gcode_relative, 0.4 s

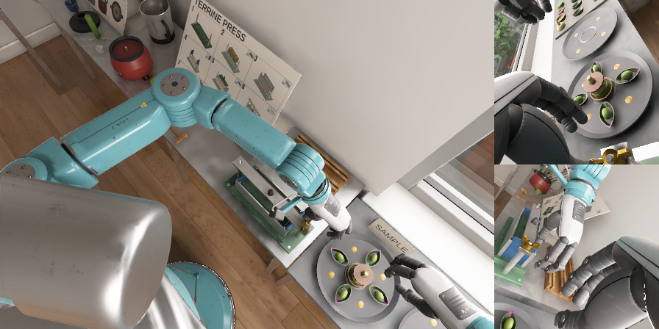R 478 -313 206, 10 26 -96, 34 90 27, 17, tips 15 31 125, 24 62 126, 6 63 125. L 483 -143 124, 0 3 -100, -34 94 3, 45, tips 13 -15 124, 24 -74 126, 7 -75 125. Base. Camera 233 -136 788, 31 31 -90, 73 -68 2

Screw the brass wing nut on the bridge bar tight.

T1 G91 G1 X0.0 Y0.0 Z0.0 A0.0 B0.0 C0.0 S17.0
T2 G91 G1 X-3.3 Y16.3 Z16.0 A0.0 B0.0 C0.0 S8.9
T2 M100 (thumb) 0.0 -1.5 -1.0
